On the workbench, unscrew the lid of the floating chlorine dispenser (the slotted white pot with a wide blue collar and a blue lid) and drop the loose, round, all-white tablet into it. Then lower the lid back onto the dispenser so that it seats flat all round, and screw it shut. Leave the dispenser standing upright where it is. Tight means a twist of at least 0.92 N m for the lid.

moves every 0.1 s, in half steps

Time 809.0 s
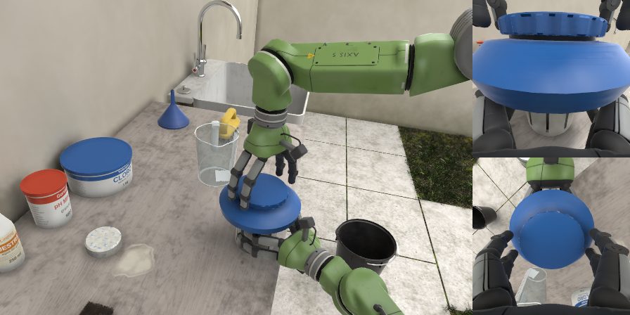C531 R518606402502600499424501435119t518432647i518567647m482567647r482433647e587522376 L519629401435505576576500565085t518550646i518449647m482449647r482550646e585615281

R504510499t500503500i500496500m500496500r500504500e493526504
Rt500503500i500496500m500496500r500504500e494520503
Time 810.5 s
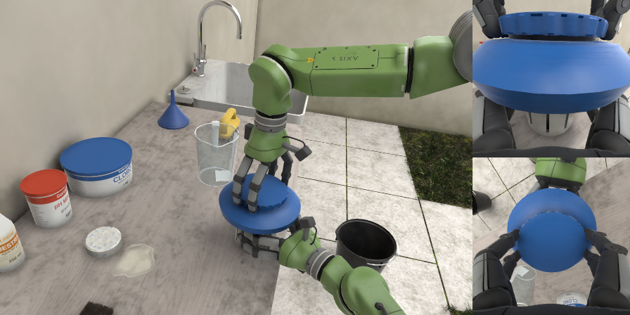C531 R518608402501600500438500422097t520445647i518558647m482560647r482441647e587521376 L519629401433505574574500567085t518550647i518449646m482449647r482550646e585616282

R506498497500400503500e500506500 Le504506499
R506498497500392503500e500506500 L503498500500508500500
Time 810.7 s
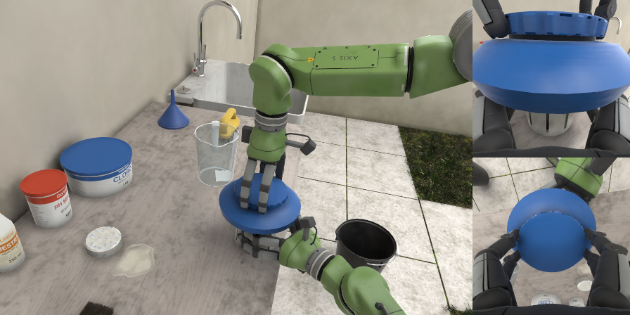C531 R518607402501600499464500407097t520445647i518558648m482560647r482441647e587521376 L519629401433505574574500567085t518550647i518449647m482449647r482550646e585616282

R504498496500390503500e500506500
R504498496500392503500e500506500
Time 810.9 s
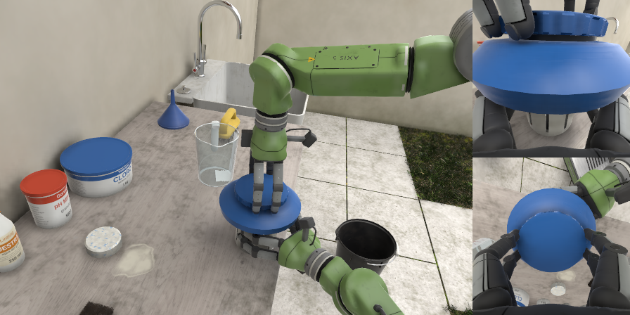C531 R518607402501600500513500401097t520445647i518558648m482560648r482441647e587521376 L519629401435505576576500565085t518550646i518449647m482449647r482550646e586616281

R504498496500394503500
R506496495499398501500e501506501
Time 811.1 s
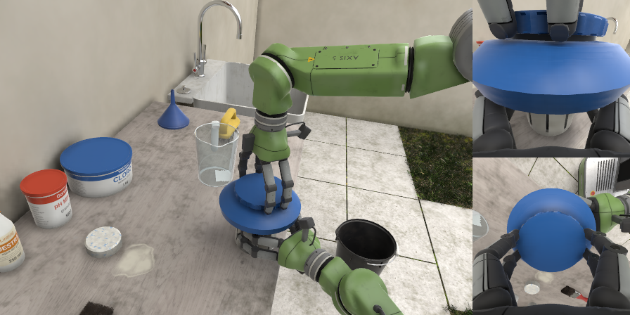C531 R518607403501600500540500409097t520445647i518557648m482560648r482441647e587521376 L519629401435505576576500565085t518550646i518449647m482449647r482550646e586616281

R506496495499408501500e501506501
R507490493499442501500e501502501
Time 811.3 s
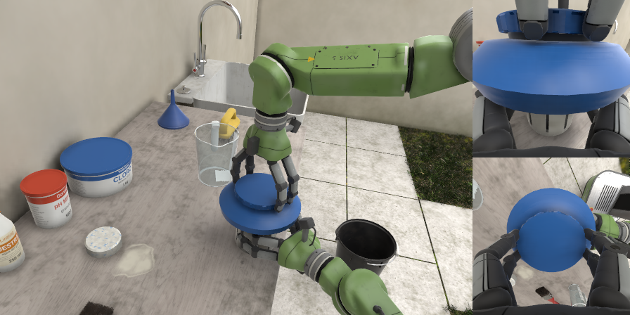C531 R518607403501600500570500429097t520445647i518557648m482560648r482441647e587521376 L519629401435505576576500565085t518550646i518449647m482449647r482550646e586616281

R506482495499476501500e529650489
R504474496e503494500
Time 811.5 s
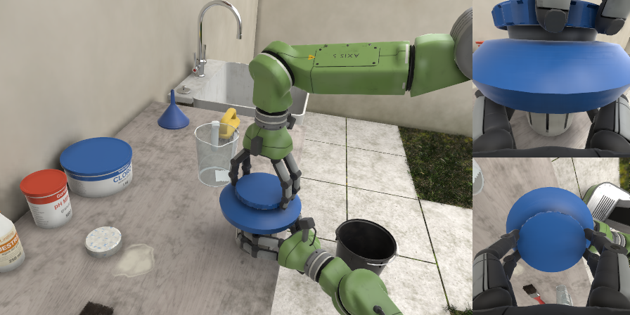C531 R518606402501600500581499442097t520445647i518558648m482560647r482441647e587520376 L519629401436505576576500564085t518550646i518449647m482449647r482550646e586616281

R504466499e529644489
R504470499e503492500 L504498499500498500500
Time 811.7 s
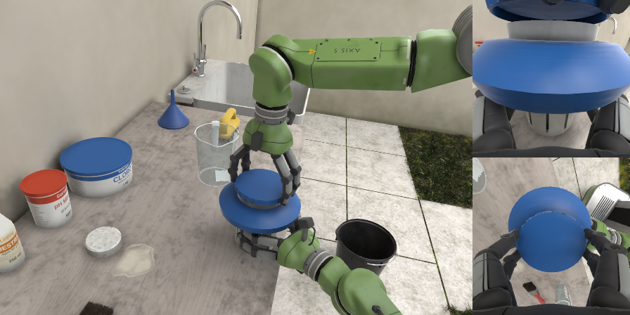C531 R518603402501600499582499443097t519445647i518558648m482560647r482441647e587519376 L519629401436505576577500564085t518550646i518449647m482449647r482550646e586616281

R509480497e527652491
R504484499e526656489
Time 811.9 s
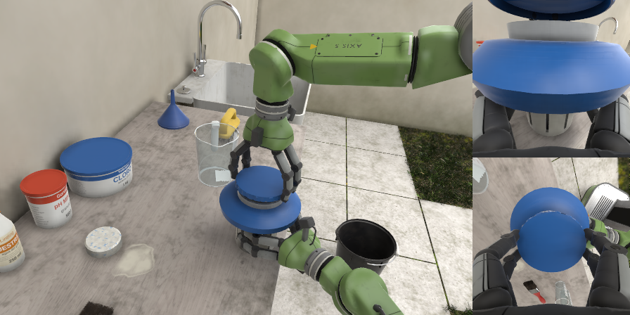C531 R518601402501600499582499443097t519445647i518558648m482560647r482441647e588518376 L519629401435505576576500565085t518550646i518449647m482449647r482550646e585616281

Re524660491 L501498499
Re526660489
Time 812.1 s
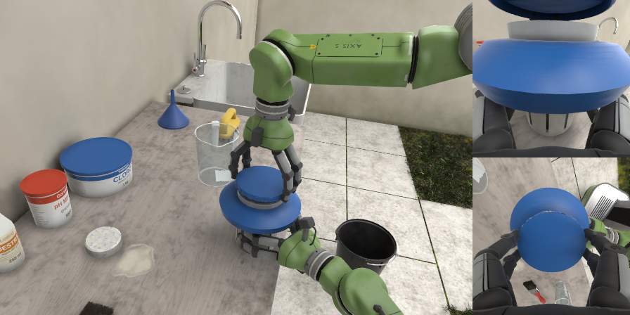C531 R518602402501600499582499443097t519445647i518558648m482560647r482441647e587518376 L519629401435505576576500565085t518550646i518449647m482449647r482550646e585616281

Re526660489
Re526658489
Re526658489
Re526658489
Ri501435484m501433485r501567484e499504501
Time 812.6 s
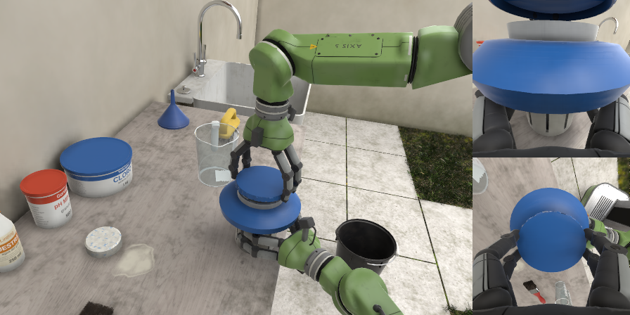C531 R518602402501600499582499443097t519445647i518558648m482560647r482441647e587518376 L519629401435505576576500565085t518550646i518449647m482449647r482550646e585616281

Ri501435484m501433485r501567484
R507494504i501435484m501433485r501567484e527658494 Lt500467495i500551487m500551487r500450488
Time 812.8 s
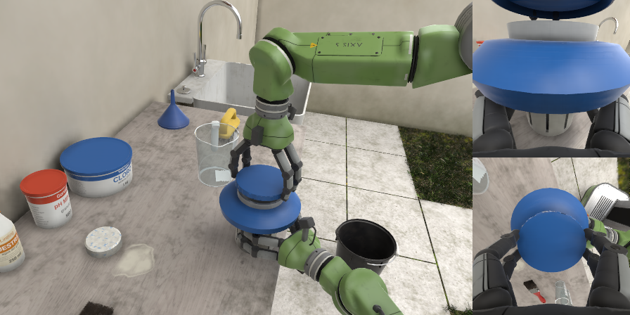C531 R518601402501600499582499443097t519445647i518558648m482560647r482441647e588518376 L519629401435505576576500565085t518550646i518449647m482449647r482550646e585616281

R517492536i501435484m501433485r501567484e508500520 Lt500488500i500519500m500518500r500482500
R529488577i501435484m501433485r501567484e517504542 Lt500501500i500499500m500499500r500500501
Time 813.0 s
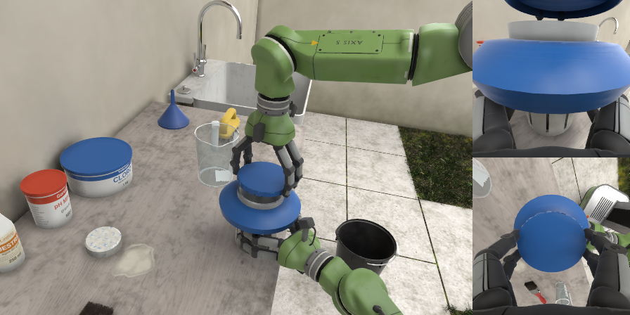C531 R519601405501600499582499443097t519445647i518558648m482560647r482441647e588518378 L519629401435505576576500565086t518551646i518449647m482449647r482551646e585616281

R538486602i502435484m502433485r501567484e520514553 Lt500501500i500499500m500499500r500501500
R544490605i502435484m502433485r502567484e521524554 Lt500501500i500499500m500499500r500501500
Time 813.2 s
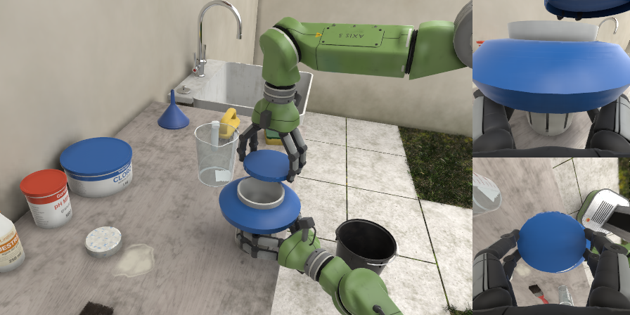C531 R522599415500600500582500443097t519445647i518558648m482560647r482441647e590518383 L519629401435505576576500565090t518553646i518447647m482447647r482552647e585616281

R547492602i502435484m502433485r502567484e530664549 L504498499t500501500i500499500m500499500r500501500e498500504
R552494596i502435484m502433485r502567484e531676548 L504498496t500506500i500495500m500495500r500505500e500504497
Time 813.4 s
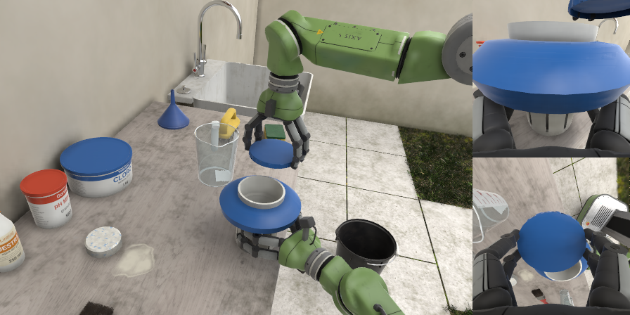C531 R526598428501600499582498443097t519445647i518558648m482560647r482441647e592526388 L519629401435505576576500565092t518554646i518446647m482446647r482553647e585616281

R567498594i502435484m502433485r502567484e540626548 L509500489t500508500i500492500m500492500r500507500e500506500
R568498587i502435484m502433485r502567484e540542545 L516496482t500505500i500495500m500495500r500505500e502502496
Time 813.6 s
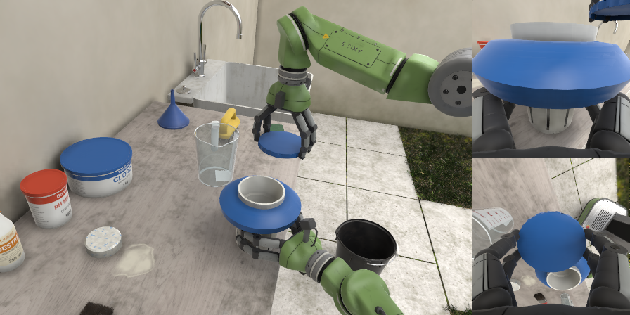C531 R533598439500600499582499443097t519445647i518558648m482560647r482441647e595541394 L520629400435505576576500565103t518560646i518441647m482441647r482558647e586616280

R545500548i502435484m502433485r502567484e523500525 L534500463t500501500i500499500m500499500r500502500e505494459
R519496512i502435484m502433485r502567484e508492506 L548498441500498500500t500499500e507494469
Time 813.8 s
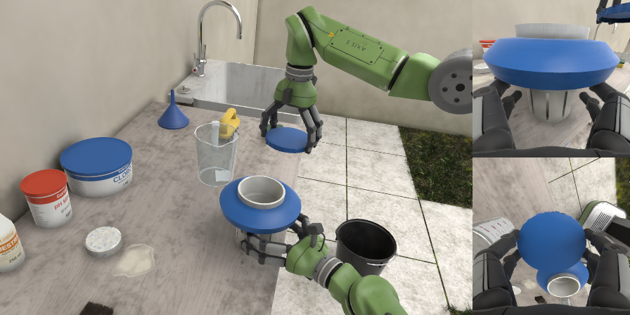C531 R536598443500600499582499443097t519445647i518558648m482560647r482441647e598541397 L522629397435506576576500565104t518560646i518440647m482440647r482559647e586615276

Ri502435484m502433485r502567484e503494497 L550500422500490500500t500499500e489480430
Ri502435484m502433485r502567484e503496497 L542502411501480501500i500501500m500501500e491486462
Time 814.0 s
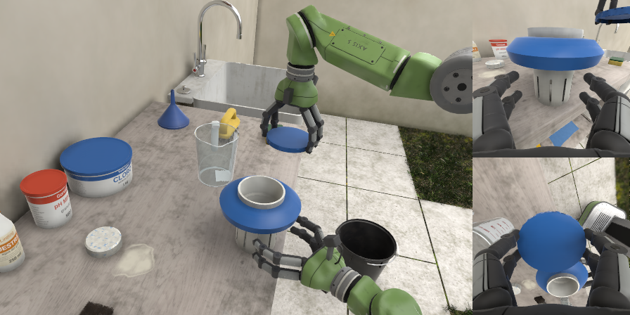C531 R536598443500600499582499443097t519445647i518558648m482560647r482441647e598541397 L529629387431506573573500569103t518559646i518441647m482441647r482559647e586613268

Ri502435484m502433485r502567484e503496497 L510504405500472500500e480486470
R504502499t498544492i502435484m502433485r502567484e503498497 L473504407497466497500e489490477
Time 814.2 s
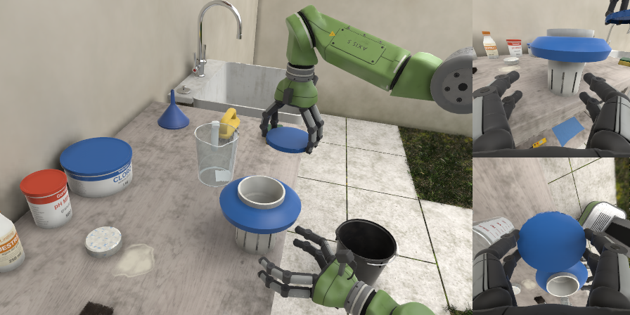C531 R536598443501600499582499443097t519445647i518558648m482560647r482441647e598541397 L528630377424506565565500576102t518559646i518441647m482441647r482559647e583611262

Ri502435484m502433485r502567484e504498499 L439502418496464496500e502494484
R506498500i502435484m502433485r502567484e503496497 L417498435495464494500e518500499
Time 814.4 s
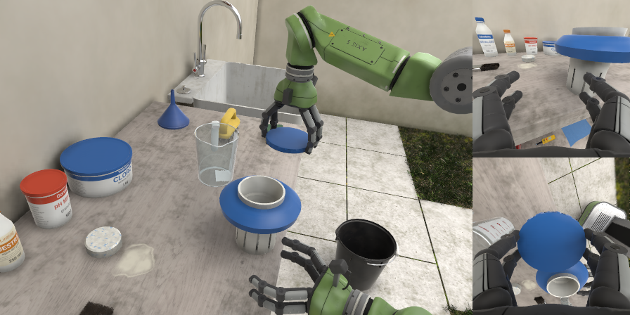C531 R536598443501600499582499443097t519445647i518558648m482560647r482441647e598541397 L521630368416509554554500584102t518559646i518441647m482441647r482559647e585609260

Ri502435484m502432485r502567484 L401492456493466490500
Ri502435484m502432485r502567484e503498497 L392488476492470486500e529510533
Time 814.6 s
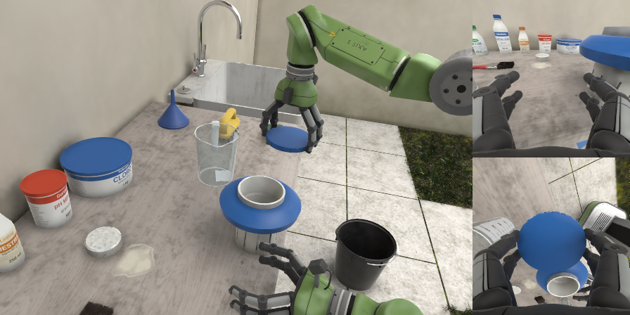C531 R536598443500600500582500443097t519445647i518558648m482560647r482441647e598542397 L510630364411514544545500590102t518559646i518441647m482441647r482559647e590610263

Ri502435484m502432485r502567484e501490499 L387484494489474480500e519528590
Ri502435484m502432485r502567484e501482499 L385480512489478474500e491530607
